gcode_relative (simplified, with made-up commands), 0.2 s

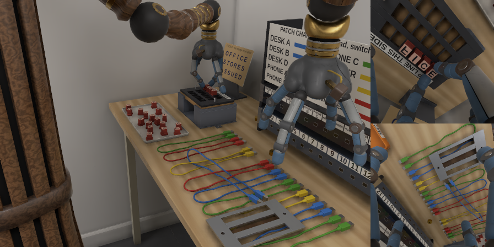R 359 -498 216, 0 0 -100, 0 100 0, 195, tips 0 -110 179, 109 0 179, 0 109 179, -109 0 179. L 707 122 115, -3 0 -100, -94 34 3, 15, tips 0 18 179, 138 0 165, 0 -17 178, -137 0 165. Camera -273 -792 550, 62 66 -42, 73 -69 0

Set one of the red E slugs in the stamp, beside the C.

T1 G91 G1 X-0.1 Y0.0 Z0.0
T2 G91 G1 X0.3 Y-0.8 Z-1.5 A0.0 B0.0 C0.0 S0.0
